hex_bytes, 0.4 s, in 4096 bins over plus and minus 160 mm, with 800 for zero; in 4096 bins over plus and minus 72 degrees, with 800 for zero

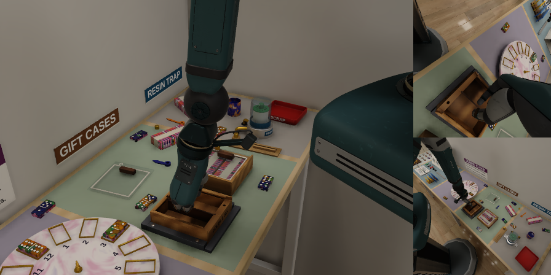R -28 540 694, 7 80 60, -47 55 -69, 3, tips 15 33 124, 15 60 126, 6 43 74. Base. Camera 599, 0 50 87, 100 0 0

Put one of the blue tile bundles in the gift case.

8017D6815807800801F62800800800800800800800800800800800800
